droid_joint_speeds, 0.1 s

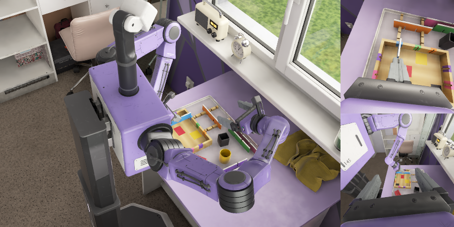R joints 155 66 23 120 20 -72 98, 382 -139 1185, -20 91 -37, 96 26 11, 94. L joints 98 18 13 132 -22 89 135, 356 223 806, 67 6 -74, 9 -100 0, 3. Torso joints 819. Base. Camera -276 -964 2276, 31 61 -73, 90 -44 1

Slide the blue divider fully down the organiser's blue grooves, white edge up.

[0.00, 0.00, 0.00, 0.00, 0.00, 0.00, 0.00, 0.00, -0.17, -0.02, 0.02, -0.16, -0.04, 0.00, 0.02, 1.00, 0.000, 0.000, 0.000, 0.00]
